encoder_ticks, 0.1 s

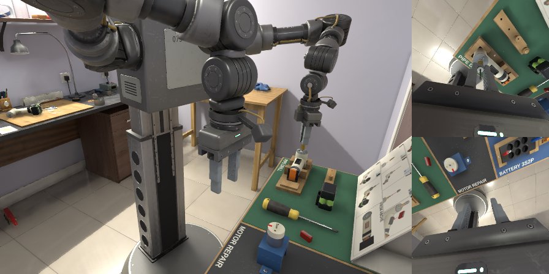R joints 112 31 -113 119 -71 11 -9, 461 -214 1009, 0 0 -100, 9 -100 0, 46. L joints 102 46 -118 130 -69 -6 36, 398 299 921, 0 0 -100, 70 -71 0, 15. Torso joints 761. Base. Camera 744 -547 1291, -65 65 -39, 70 71 1
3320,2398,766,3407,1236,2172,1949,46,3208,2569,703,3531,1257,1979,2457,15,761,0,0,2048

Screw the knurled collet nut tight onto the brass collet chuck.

3317,2398,765,3406,1237,2169,1948,46,3206,2568,701,3528,1260,1977,2096,0,763,0,0,2048
